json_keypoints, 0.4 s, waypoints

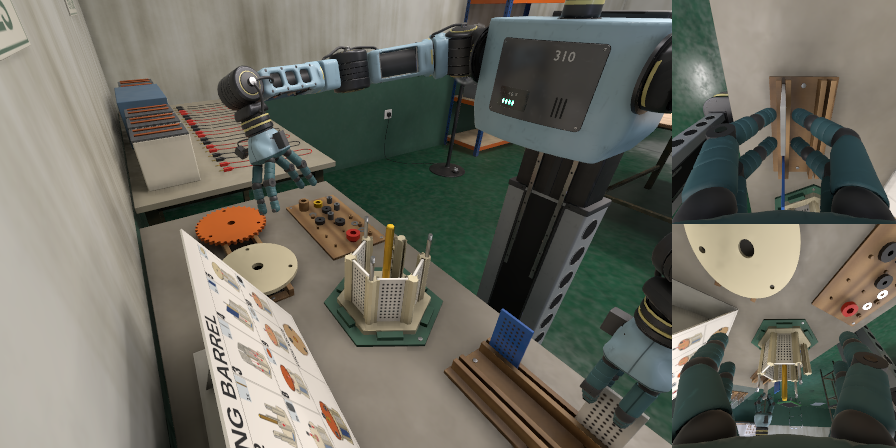R 566 -204 208, -20 36 -91, -87 -49 0, 112, tips 19 -66 131, 19 66 131, -19 66 131, -19 -66 131. L 369 364 106, 0 0 -100, 100 -1 0, 15, tips 18 16 131, 19 -16 131, -19 -15 131, -19 16 131. Base. Camera 801 396 538, -42 -73 -54, -86 51 -1
{"right": {"points": [590.1, -248.1, 316.7, 623.0, -171.9, 207.9, 508.4, -236.8, 207.4], "thumb": [18.6, -66.2, 130.9], "index": [18.6, 66.0, 131.2], "middle": [-18.6, 66.3, 131.3], "ring": [-18.6, -65.8, 131.2]}, "left": {"points": [369.6, 364.4, 226.2, 386.9, 364.3, 106.2, 351.9, 364.7, 106.3], "thumb": [18.4, 15.6, 130.9], "index": [18.6, -15.6, 131.1], "middle": [-18.6, -15.3, 131.3], "ring": [-18.6, 15.6, 131.4]}, "base": [0.0, 0.0, 0.000]}

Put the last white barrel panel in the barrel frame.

{"right": {"points": [590.0, -248.2, 316.7, 622.9, -171.9, 207.9, 508.3, -236.8, 207.5], "index": [18.6, 65.9, 131.3], "middle": [-18.6, 65.7, 131.5], "ring": [-18.6, -65.3, 131.4]}, "left": {"points": [369.4, 364.4, 226.3, 381.5, 364.3, 106.3, 357.0, 364.6, 106.3], "thumb": [18.4, 9.9, 130.9], "index": [18.6, -10.6, 131.1], "middle": [-18.6, -9.3, 131.3], "ring": [-18.6, 9.6, 131.4]}}
